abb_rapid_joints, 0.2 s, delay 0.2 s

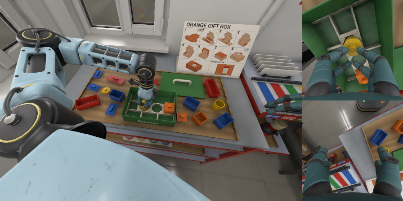R joints 88 52 -74 89 -91 105 128, 515 -277 208, 0 0 -100, 0 100 0, 112, tips 19 -66 131, 19 66 131, -19 66 131, -19 -66 131. L joints 97 66 -108 130 -95 80 68, 363 220 79, -1 1 -100, 100 7 -1, 18, tips 18 17 131, 19 -17 131, -19 -10 128, -19 9 128. Torso joints 683. Base. Head 33 56. Camera 114 38 551, 47 30 -83, 54 -84 0
T_ROB_R: MoveAbsJ [88.5,51.6,-74.2,89.5,-91.1,104.6,127.6], vmax, fine, tool0;
T_ROB_R: g_MoveTo 111.7;
T_ROB_R: Set_thumb [18.6,-65.9,131.2];
T_ROB_R: Set_index [18.6,65.7,131.2];
T_ROB_R: Set_middle [-18.6,65.7,131.2];
T_ROB_R: Set_ring [-18.6,-65.7,131.2];
T_ROB_L: MoveAbsJ [97.3,65.6,-108.2,129.9,-95.0,79.8,68.3], vmax, fine, tool0;
T_ROB_L: g_MoveTo 17.5;
T_ROB_L: Set_thumb [18.5,16.6,130.7];
T_ROB_L: Set_index [18.6,-17.1,131.1];
T_ROB_L: Set_middle [-18.6,-10.0,128.1];
T_ROB_L: Set_ring [-18.6,8.7,128.1];
Set_torso [682.8];
Set_base [0.0,0.0,0.0];
Set_head [32.5,55.7];

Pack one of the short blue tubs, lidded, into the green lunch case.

T_ROB_R: MoveAbsJ [88.5,51.6,-74.2,89.6,-91.1,104.6,127.7], vmax, fine, tool0;
T_ROB_L: MoveAbsJ [100.9,83.5,-105.3,131.8,-91.8,86.4,53.6], vmax, fine, tool0;
T_ROB_L: g_MoveTo 23.9;
T_ROB_L: Set_thumb [18.5,20.4,130.7];
T_ROB_L: Set_index [18.6,-20.3,131.1];
T_ROB_L: Set_middle [-18.6,-18.6,130.2];
T_ROB_L: Set_ring [-18.6,19.4,130.5];
Set_base [-0.1,-0.1,0.0];
Set_head [32.4,55.7];
